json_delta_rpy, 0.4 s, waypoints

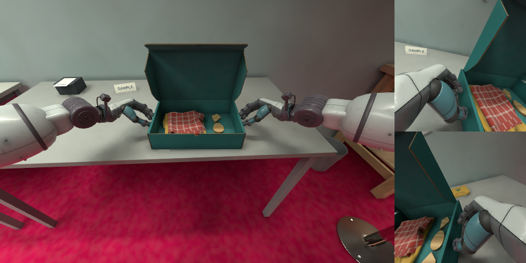R 779 -265 70, 15 72 -68, 98 -21 -1, 43, tips 21 26 154, 30 89 154, 6 90 154. L 813 158 70, 3 -74 -67, -100 -4 -1, 42, tips 21 -27 153, 30 -89 154, 6 -89 154. Base. Head -5 42. Camera 248 -8 490, 74 -7 -67, -9 -100 0

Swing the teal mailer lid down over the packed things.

{"right": {"position": {"x": 13.8, "y": 33.7, "z": -0.6}, "rotation": {"roll": 0.1, "pitch": 0.0, "yaw": -0.2}, "thumb": {"thumb_x": 4.9, "thumb_y": -0.1, "thumb_z": 0.0}}, "left": {"position": {"x": 1.1, "y": 31.0, "z": 0.3}, "rotation": {"roll": -0.1, "pitch": 0.0, "yaw": 0.2}, "grip": 0.36, "thumb": {"thumb_x": 2.8, "thumb_y": 1.5, "thumb_z": 0.6}, "index": {"index_x": 0.1, "index_y": 0.1, "index_z": 0.0}, "middle": {"middle_x": -0.1, "middle_y": -0.4, "middle_z": -0.2}}, "base": {"forward": 0.1, "left": 0.1, "turn_left": 0.0}, "head": {"pan": -0.1, "tilt": -0.1}}
